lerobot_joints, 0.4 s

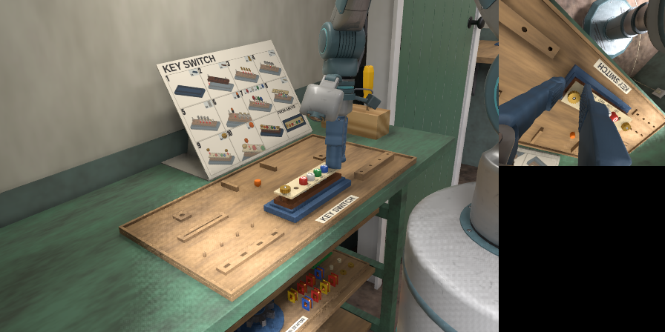R joints 5 35 117 12 37 -61, 471 -5 69, -14 14 -98, -70 69 20, 29. Torso joints 219. Camera -243 485 442, 85 -35 -40, -41 -91 -6
{"j1.pos": 4.9, "j2.pos": 34.7, "j3.pos": 117.3, "j4.pos": 12.3, "j5.pos": 37.0, "j6.pos": -60.7, "grip.pos": 33, "t1.pos": 219.1}

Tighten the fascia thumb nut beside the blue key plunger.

{"j1.pos": 4.0, "j2.pos": 34.9, "j3.pos": 116.8, "j4.pos": 8.6, "j5.pos": 37.7, "j6.pos": -67.6, "grip.pos": 33, "t1.pos": 219.1}
